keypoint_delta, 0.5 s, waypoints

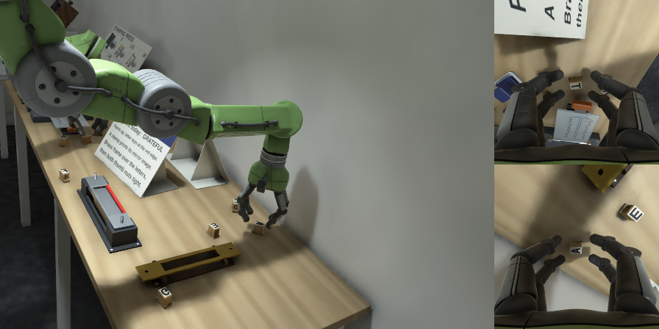R 129 539 858, 0 100 0, -97 0 26, 40, tips 18 -28 146, 18 28 147, -18 28 147, -18 -28 147. L -404 541 1215, 0 100 0, -71 0 -70, 40, tips 18 28 146, 18 -28 147, -18 -28 147, -18 28 147. Base. Camera 600, 8 43 90, 98 -18 0

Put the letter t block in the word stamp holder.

R500500500496501501505501499t500500500i500500500m500500500r500500500 L502519499506499505494500495t500496500i500507498m500507498r500493498 B500500500
